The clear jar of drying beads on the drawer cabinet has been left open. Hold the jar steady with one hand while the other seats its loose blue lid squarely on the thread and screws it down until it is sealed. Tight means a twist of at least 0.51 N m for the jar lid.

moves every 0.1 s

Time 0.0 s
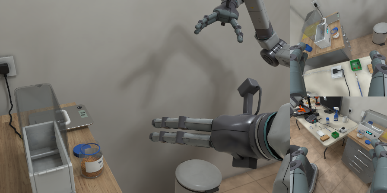C526 R566570508463542417407484533126t500425646i512574647m488574647e653611583 L524576357456552573588541524126t500575645i512426647m488426647e618607297

R502499500 L502498500
R501503501e494508499 L501502501e505494499
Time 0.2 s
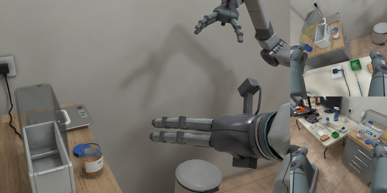C526 R567570508463542417407484533126t500425646i512574647m488574647e653611583 L524576357456552573588541524126t500575645i512426647m488426647e618607297

R499511502e487522498 L499511501e513490499
R498521502499500499500e482535498 L498520502500500499500e515494501
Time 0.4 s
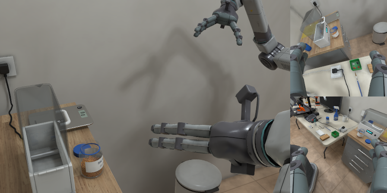C526 R566574509463542417407485533126t500425646i512574647m488574647e651615583 L523580357456553573588541524126t500575645i512426647m488426647e622605297

R499524501e483538500 L499523502e513502504
R501522500e483535501 L501521501e510509505
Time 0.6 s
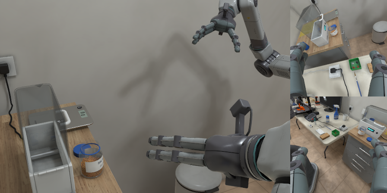C526 R565580509464542417407486533126t500425646i512574647m488574647e648624583 L523586358456553572589540524126t500575645i512426647m488426647e625605297

R504514500e483529502 L504513500500500501500e505513506
R506504499501500501500e486518501 L506505498e504509504
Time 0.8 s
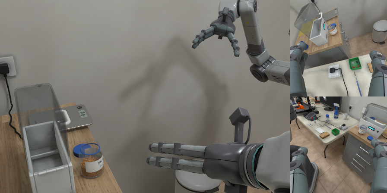C526 R566583509464542417407486533126t500425646i512574647m488574647e644631584 L523589358456553572588541524126t500575645i512426647m488426647e626608299

R506497498e492507499 L505499498500500501500e502502502
R505495499500500501500 L504495499e501496500
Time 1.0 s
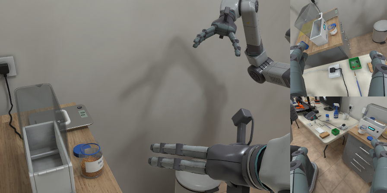C526 R567582508463542417407484533126t500425646i512574647m488574647e642632584 L524588358456553573588541524126t500575645i512426647m488426647e627609299

Le499498499
L500500501500500500500
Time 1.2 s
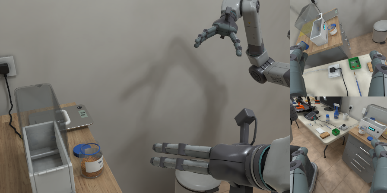C526 R567582508463542417407484533126t500425646i512574647m488574647e643632584 L524588357456553573588541524126t500575645i512426647m488426647e628609299

R499500501
R498502499t500505500i500495500m500495500 L497500507501498498500t500495500i500505500m500505500
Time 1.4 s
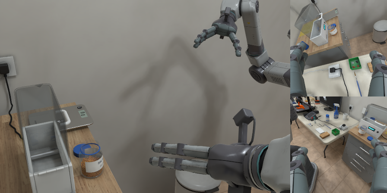C526 R566582508463542417407485534126t500425646i512574647m488574647e643632583 L524588358455553573588541524126t500575645i512426647m488426647e628609299

R496504494t500510500i500490500m500490500 L493500518502495493500t500489500i500511500m500511500
R493507490500501501500t500511500i500489500m500489500 L486501532504491488500t500488500i500512500m500512500
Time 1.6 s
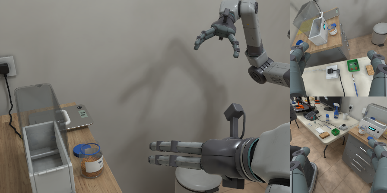C526 R565584507463542417407485534117t500432646i512566647m488566647e642633583 L521588363456554571589534530117t500568646i512434647m488434647e626607299

R489510487500503501500t500508500i500494500m500494500 L479503544506486482500t500490500i500511500m500511500
R487513484499503500500t500504501i500497501m500497501 L476503550508482477500t500493500i500511500m500511500
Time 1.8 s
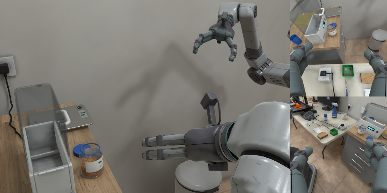C526 R562586503461542418408484536108t500437646i512562647m488562647e641633583 L516590373456558569589519541104t500562646i512440647m488440647e619603299

R485516481499503500500t500496500i500500499m500500499 L475503553509478475500t500494500i500511500m500511500
R483517479499504500500t500500499i500497499m500497499 L476504551510476474500t500495500i500504500m500504500
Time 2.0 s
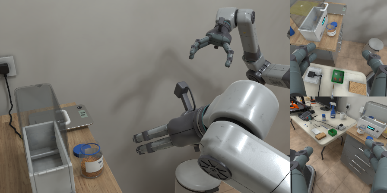C526 R558590499459541418409485538110t500435646i512562647m488562647e640635582 L510591384457562565583499556094t500558646i512447647m488447647e609598299

R483516479499505501500t500502499 L479504546510476474500t500494500i500504500m500504500
R484516479499505501500i500499500m500499500 L481503541510476476500t500502500
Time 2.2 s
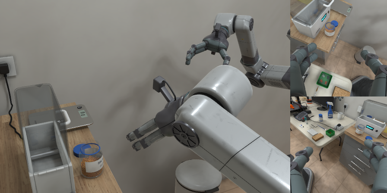C526 R554594494456540420410484541105t500438646i512560646m488560646e638636581 L506592394458566562569479569090t500555646i512448647m488448647e596598302

R485515482499504500500t500511501i500491501m500491501 L483503533509476479500t500495501i500509500m500509500
R486513483499504500500t500501500i500499500m500499500 L485502529508477480500t500499500i500501500m500501500e424545533
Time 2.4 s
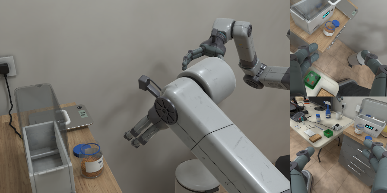C526 R550597491454540421411485544097t500442646i512556647m488556647e636638580 L502593401458569559552465578086t500555646i512452647m488452647e580605306

R485514481499505501500i500501500m500501500 L485503530508476479500t500496500i500502500m500502500e434532539
R484515479499506501500 L485502534508474479500t500498499i500497500m500497500e444517541
